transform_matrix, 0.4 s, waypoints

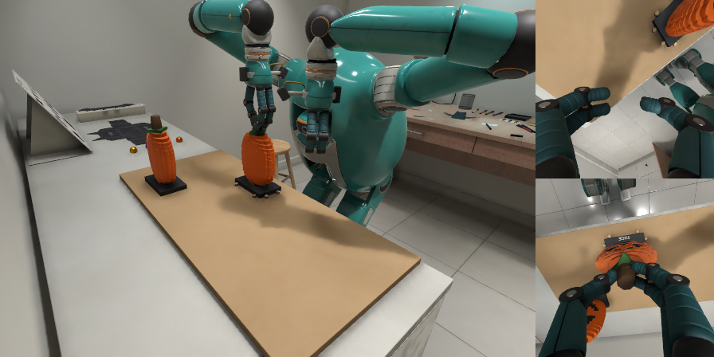R 400 41 1004, 0 0 -100, 11 99 0, 17, tips 0 -17 145, 12 17 147, -12 16 146. L 394 233 984, 1 0 -100, -71 -71 -1, 36, tips 0 28 130, 12 -26 131, -12 -26 131. Base. Camera 853 632 1206, -57 -69 -44, -77 63 1
right matrix: -0.993 0.114 0.001 0.400 0.114 0.993 -0.002 0.041 -0.002 -0.002 -1.000 1.004; gripper: 0.017; thumb: 0.000 -0.017 0.145; index: 0.012 0.017 0.147; middle: -0.012 0.016 0.146
left matrix: 0.706 -0.708 0.008 0.394 -0.708 -0.706 -0.001 0.233 0.006 -0.005 -1.000 0.984; gripper: 0.036; thumb: 0.000 0.028 0.130; index: 0.012 -0.026 0.131; middle: -0.012 -0.026 0.131
base: 0.000 0.000 0.000

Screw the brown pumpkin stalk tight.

right matrix: -0.569 0.823 0.003 0.399 0.823 0.569 0.004 0.041 0.002 0.005 -1.000 1.004; gripper: 0.002; thumb: 0.000 -0.005 0.140; index: 0.012 0.006 0.143; middle: -0.012 0.007 0.143
left index: 0.012 -0.026 0.130
